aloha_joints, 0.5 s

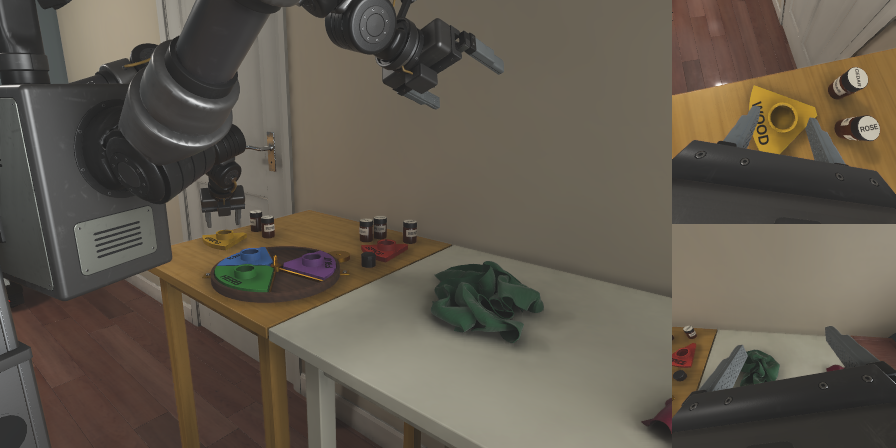R joints 21 130 1 140 -58 -24 -39, 431 -527 1237, 83 -41 -38, -23 -87 43, 110. L joints 111 -5 -136 98 -72 -5 58, 579 175 885, 39 46 -80, 76 -65 0, 65. Torso joints 676. Camera -319 -765 1237, 81 51 -28, 53 -85 -2
[1.942, -0.084, -2.367, 1.715, -1.263, -0.081, 1.005, 0.59, 0.371, 2.277, 0.025, 2.447, -1.013, -0.413, -0.684, 1.00, 0.676]

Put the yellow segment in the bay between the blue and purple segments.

[1.897, -0.084, -2.388, 1.673, -1.250, -0.105, 0.992, 0.59, 0.372, 2.276, 0.025, 2.447, -1.013, -0.413, -0.685, 1.00, 0.676]
